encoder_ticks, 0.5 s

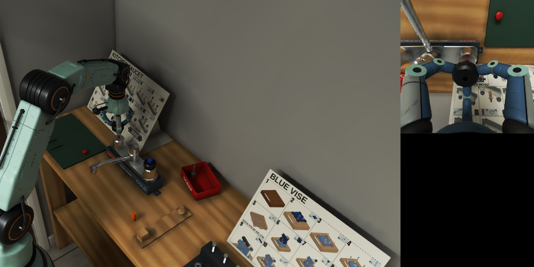R joints -21 20 84 -4 68 -36, 482 180 156, -1 -1 -100, 52 85 -1, 40, tips 0 -32 134, 23 13 131, -23 13 132. Torso joints 254. Base. Camera -189 -810 1125, 59 50 -63, 71 -70 11
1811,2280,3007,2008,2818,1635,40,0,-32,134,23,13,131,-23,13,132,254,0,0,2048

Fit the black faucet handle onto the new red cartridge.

1810,2288,3011,2006,2802,1637,25,0,-25,132,15,9,128,-15,10,129,254,0,0,2048
